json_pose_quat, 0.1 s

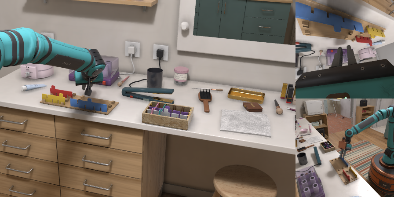R 830 209 102, 45 53 -72, -77 64 -1, 14. Camera -255 -737 690, 79 46 -41, 52 -85 3
{"arm": {"position": [0.830, 0.209, 0.102], "rotation": [0.341, -0.395, 0.839, 0.156], "gripper": 0.014}}

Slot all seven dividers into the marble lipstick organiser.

{"arm": {"position": [0.814, 0.250, 0.102], "rotation": [0.318, -0.490, 0.787, 0.199]}}
